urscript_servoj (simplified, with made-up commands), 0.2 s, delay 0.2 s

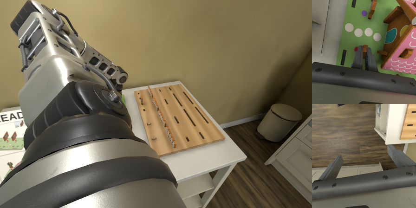R joints 115 5 -89 81 114 -97 77, 401 46 347, 0 0 -100, 0 100 0, 110. L joints 38 110 -89 91 94 -66 -27, 74 635 62, -46 7 -89, 16 99 0, 7. Torso joints 405. Base. Head 64 39. Camera 78 77 519, 34 70 -63, 90 -44 0
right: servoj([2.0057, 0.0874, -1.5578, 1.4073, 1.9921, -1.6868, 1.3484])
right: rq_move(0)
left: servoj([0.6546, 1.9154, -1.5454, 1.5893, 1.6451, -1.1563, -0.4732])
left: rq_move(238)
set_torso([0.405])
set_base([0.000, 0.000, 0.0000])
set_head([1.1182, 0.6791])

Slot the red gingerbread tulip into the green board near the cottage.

right: servoj([2.0058, 0.0862, -1.5579, 1.4063, 1.9921, -1.6870, 1.3486])
left: servoj([0.6521, 1.9047, -1.5522, 1.5807, 1.6454, -1.1473, -0.4722])
left: rq_move(254)
